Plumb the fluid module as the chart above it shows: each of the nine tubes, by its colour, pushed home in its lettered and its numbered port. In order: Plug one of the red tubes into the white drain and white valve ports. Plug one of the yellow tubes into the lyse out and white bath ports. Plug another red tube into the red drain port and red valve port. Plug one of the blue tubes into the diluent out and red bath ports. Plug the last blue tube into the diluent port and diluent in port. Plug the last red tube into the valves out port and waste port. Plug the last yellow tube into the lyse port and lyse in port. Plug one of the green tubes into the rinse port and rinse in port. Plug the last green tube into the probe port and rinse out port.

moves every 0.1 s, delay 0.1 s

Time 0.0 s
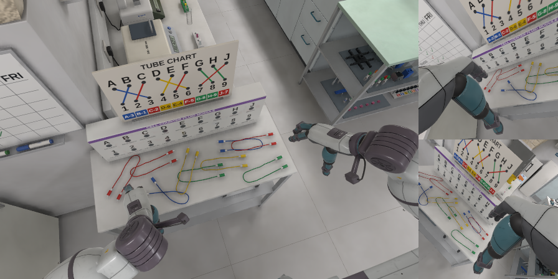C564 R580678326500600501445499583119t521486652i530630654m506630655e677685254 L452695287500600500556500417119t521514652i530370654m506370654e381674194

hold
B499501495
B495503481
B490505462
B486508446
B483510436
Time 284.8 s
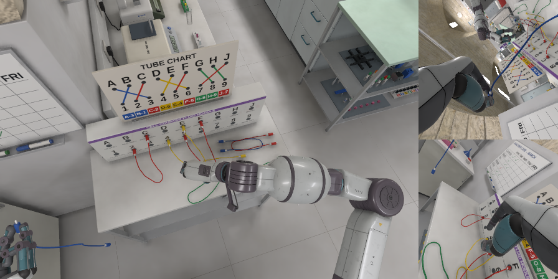C564 R487718326484593534405476519017t521532653i523584655m509555592e632697296 L379661269490486598401505491000t521456653i524428656m509444579e368753140

R497499498 L508475506503503500500
L503490503
Lt501489497i502511496
Lt501493498i501508497
Lt501494498i501507498m500500501
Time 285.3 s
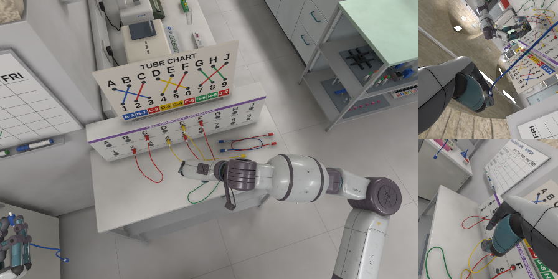C564 R486717325483594530405476522017t521532653i523584655m509555592e630697297 L382652271493483598400505494000t521456653i524428656m509444579e365740140

Lm500500502
L501500500
R501500501 Lm500501502
hold
hold
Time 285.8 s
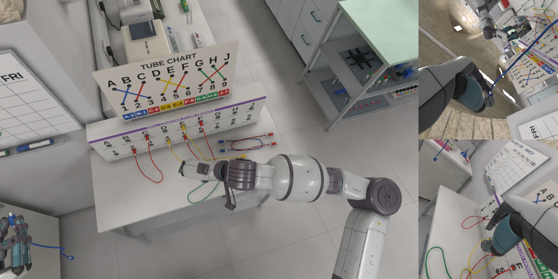C564 R486717325483594530405476522017t521532653i523584655m509555592e630697297 L382652271493483598400505494000t521457653i524428656m509445581e365741140

hold
hold
hold
hold
hold
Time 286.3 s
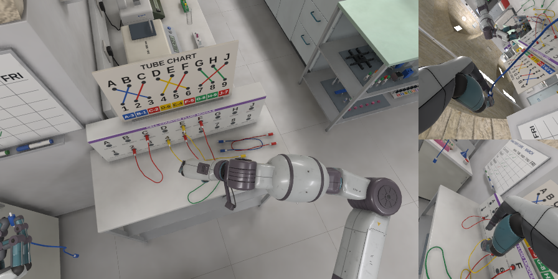C564 R486717325483594530405476522017t521532653i523584655m509555592e631697297 L382652271493483598400505494000t521457653i524428656m509445581e365741140

hold
hold
hold
hold
hold
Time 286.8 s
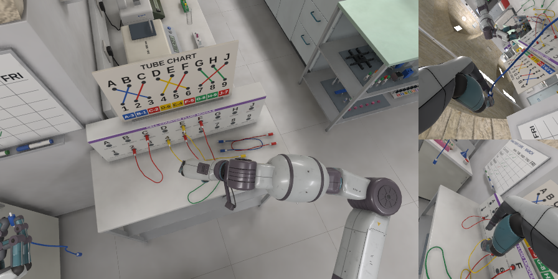C564 R486717325483594530405476522017t521532653i523584655m509555592e631697297 L382652271493483598400505494000t521457653i524428656m509445581e365741140

hold
hold
hold
hold
hold
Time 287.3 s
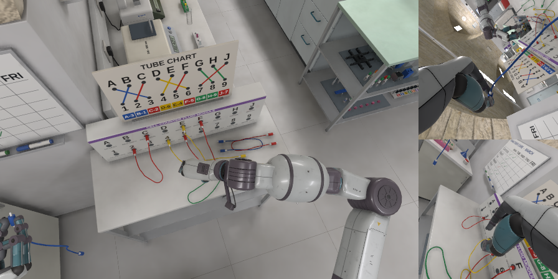C564 R486717325483594530405476522017t521532653i523584655m509555592e631697297 L382652271493483598400505494000t521457653i524428656m509445581e365741140

hold
hold
hold
hold
hold
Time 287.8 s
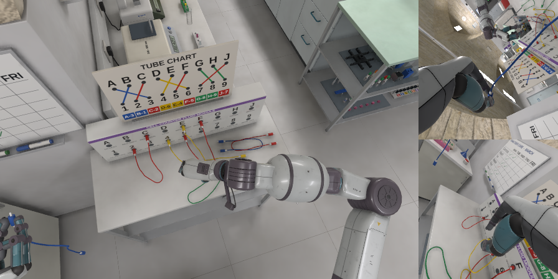C564 R486717325483594530405476522017t521532653i523584655m509555592e631697297 L382652271493483598400505494000t521457653i524428656m509445581e365741140

hold
hold
hold
hold
hold
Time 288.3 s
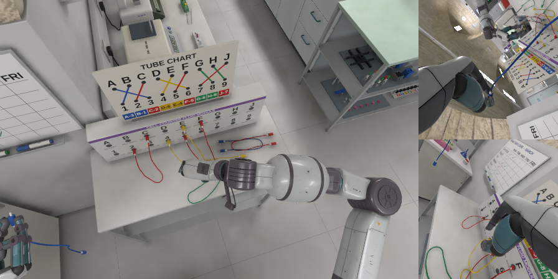C564 R486717325483594530405476522017t521532653i523584655m509555592e631697297 L382652271493483598400505494000t521457653i524428656m509445581e365741140

hold
hold
hold
hold
hold
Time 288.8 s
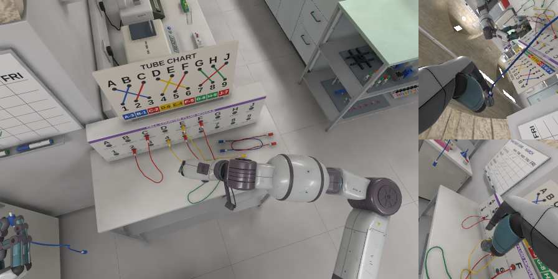C564 R486717325483594530405476522017t521532653i523584655m509555592e631697297 L382652271493483598400505494000t521457653i524428656m509445581e365741140

hold
R495499501497502500500 L513504508500502500500
R490499503493503501500e489496503 L527507516501505500500e499492500
R486500504491504502500 L536509522502506500500t500492498e498488502
R485501505490505502500 L538509524502506500500t500491498i501509498m500499499e498486503
R487501504491504501500 L534508521502506500500t501490497i502510497e498484504
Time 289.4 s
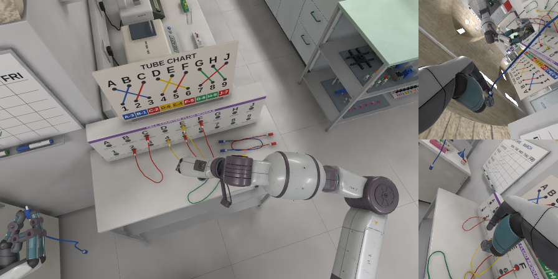C564 R482717326482596521407477528017t521532653i523584655m509555592e625696298 L393655277499481598400505500000t521457653i524428656m509445581e365736141

R489499504493503501500 L529506517502505500500t501489497i502512496m500499498e498484502
R490501502494503501500 L524507515502504500500t501488497i502513496
R489499503494504502500 L525506516502504500500t502487496e498511526
R487499504492504502500 L529505519502505500500t502488497i502511497m500500499e498527542
R483502505491504502500 L530504524t501492498i501508498e500531553
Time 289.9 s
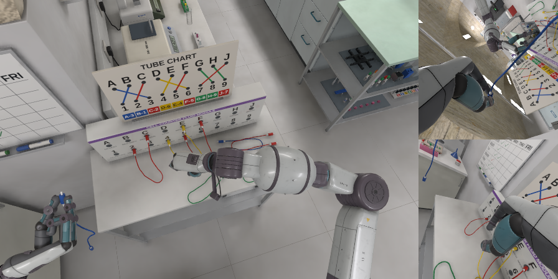C564 R476717327481598510409479537017t521532653i523584655m509555592e619696301 L408658286507478597400505508000t521456653i524428656m509444579e364737150

R476506507489505502500 L525497529t501494499i501507498m500500501e501523555
R470505508488506503500 L519488532500497500500t501493498i501509497m500501502e503512555
R464508508486507503500 L511480534500493500500t501491498m500500501e504502554
R459509509486507503500 L503473535499489500500t502490497i502510497e505494553
R456511510486507503500 L497468537498487500500t502488496i502511496m500500499e505483549
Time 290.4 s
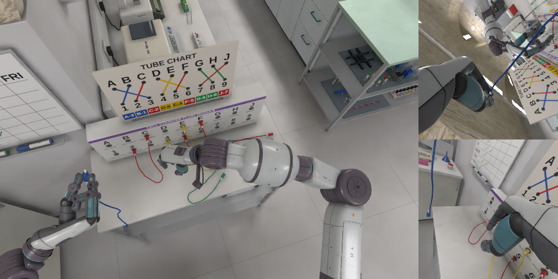C564 R462720330477597490414485550017t521532653i523584655m509555592e603699305 L418653302503478597400505504000t521457653i524428656m509444580e365742179

R456512510486507503500 L495466537498487499500t502487496i502513496m500500499
R456512510486507503500 L495466537498486499500i502514496
R456511509486507503500e459509503 L495467536498486500500
R459511509487507503500 L495469534498487500500
R463510508489507503500 L495472531498488500500
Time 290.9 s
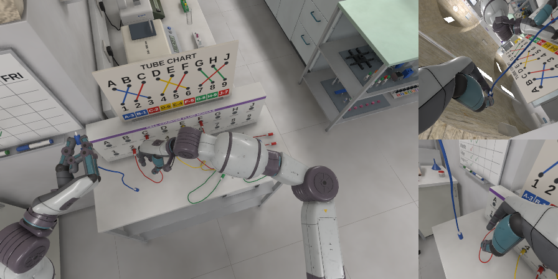C564 R441725334472591470421495561017t521532653i523584655m509555592e585703307 L416638319483481597401505484000t521456653i524428656m509444579e368730195

R474508506493505502500 L496482522499491499500
L497491510
R498499500500501501500 Lt502488497i502513496m500500499
Lt501492498i501509497
Lt501494498i501507498m500500501
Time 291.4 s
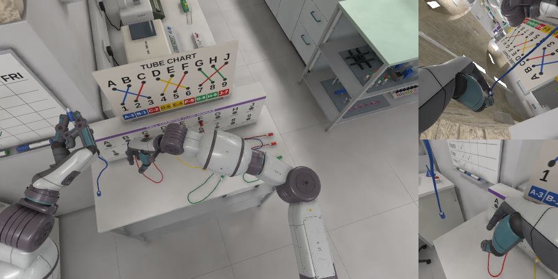C564 R430727337467586462425500566017t521532653i523584655m509555592e575706307 L415630328472483594404505472000t521456653i524428656m509444579e372722205

hold
R500501501 L499502501m500501502
R500501501 L498502501
L498501501
hold
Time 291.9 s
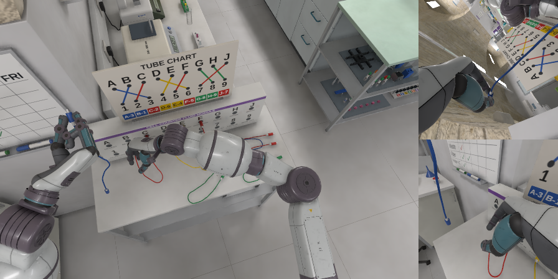C564 R430728337467586462425500566017t521532653i523584655m509555592e575706307 L414630328472483594404505472000t521457653i524428656m509445580e371723205

hold
hold
hold
hold
hold
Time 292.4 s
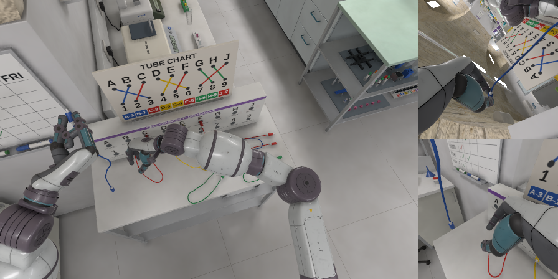C564 R430728337467586462425500566017t521532653i523584655m509555592e575706307 L414630329472483594404505472000t521457653i524428656m509445580e371723205

hold
hold
hold
hold
hold
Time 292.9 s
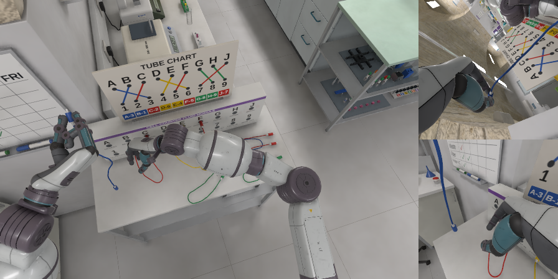C564 R430728337467586462425500566017t521532653i523584655m509555592e575706307 L414630329472483594404505472000t521457653i524428656m509445580e371723205

hold
hold
hold
hold
hold
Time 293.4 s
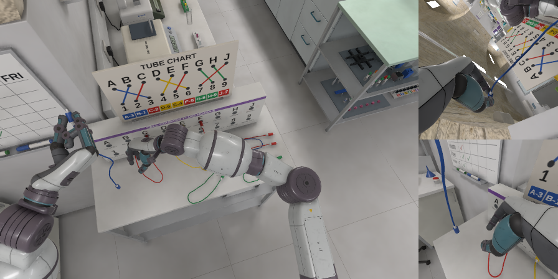C564 R430728337467586462425500566017t521532653i523584655m509555592e575706307 L414630329472483594404505472000t521457653i524428656m509445580e371723205

hold
hold
hold
hold
hold
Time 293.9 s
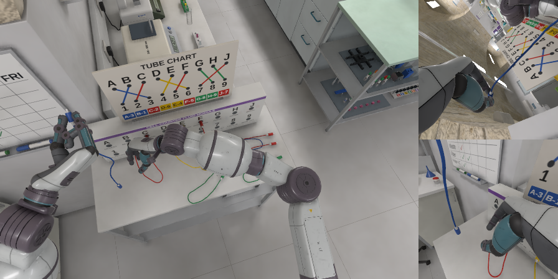C564 R430728337467586462425500566017t521532653i523584655m509555592e575706307 L414630329472483594404505472000t521457653i524428656m509445580e371723205

hold
hold
hold
hold
hold
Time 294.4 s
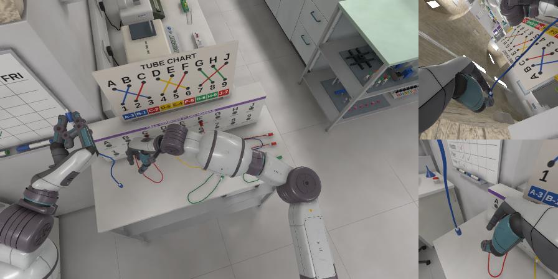C564 R430728337467586462425500566017t521532653i523584655m509555592e575706307 L414630329472483594404505472000t521457653i524428656m509445580e371723205

hold
hold
hold
hold
hold
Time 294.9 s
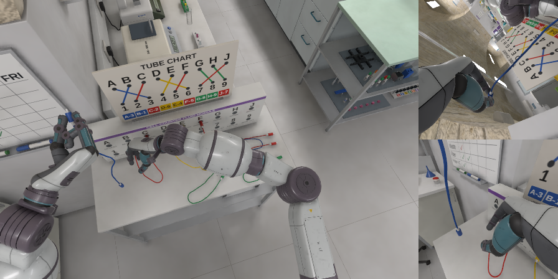C564 R430728337467586462425500566017t521532653i523584655m509555592e575706307 L414630329472483594404505472000t521457653i524428656m509445580e371723205

hold
R490502487501500500500
R480505475e490494498
R475506468502500500500
R479504474
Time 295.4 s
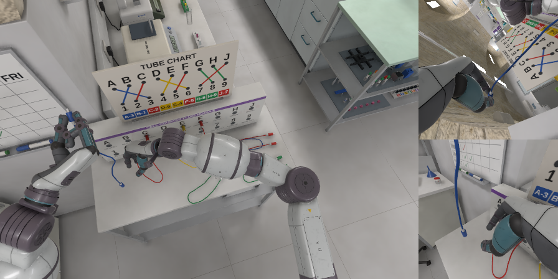C564 R425729331467587463425499566017t521532653i523584655m509555592e572704307 L414630329472483594404505472000t521457653i524428656m509445580e372723205

R487503483501500500500
hold
hold
hold
hold
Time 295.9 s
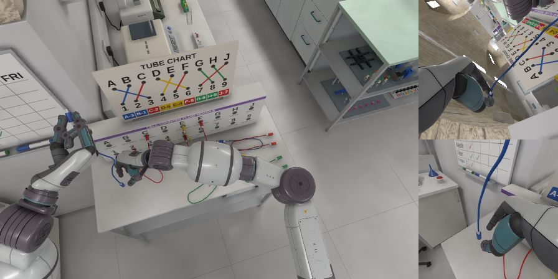C564 R421730325467587465425498566017t521532653i523584655m509555592e570704307 L414630329472483594404505472000t521457653i524428656m509445580e372723205

hold
R500499499
R500499499
hold
hold
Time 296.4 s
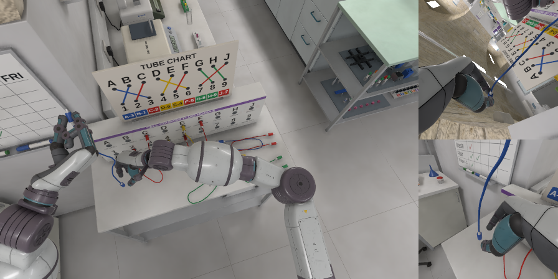C564 R421730325467587465425498566017t521532653i523584655m509555592e570704306 L414630329472483594404505472000t521457653i524428656m509445580e372723205

hold
R501502500497500503500
R502504501495500506500
R502506502493500507500 Lt502493498m500500501
R502504502494500507500
R501503501496500504500
